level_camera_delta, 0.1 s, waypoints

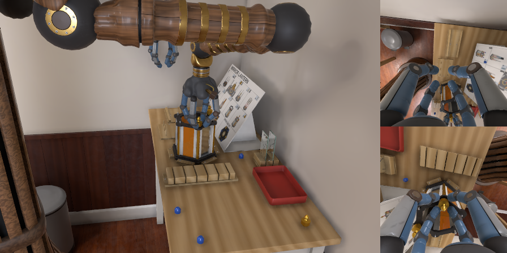R 47 512 1091, 0 100 0, -91 0 41, 35, tips 0 -27 179, 27 0 179, 0 27 179, -27 0 178. L -113 393 1471, 1 100 0, 49 0 87, 39, tips 0 29 179, 29 0 179, 0 -29 179, -29 0 178. Camera 694, 1 44 90, 100 -3 0

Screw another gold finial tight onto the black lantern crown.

R500500501500433500501t500500500i500500500m500500500r500500500 L500500500500500500499t500500500i500500500m499500500r499500500
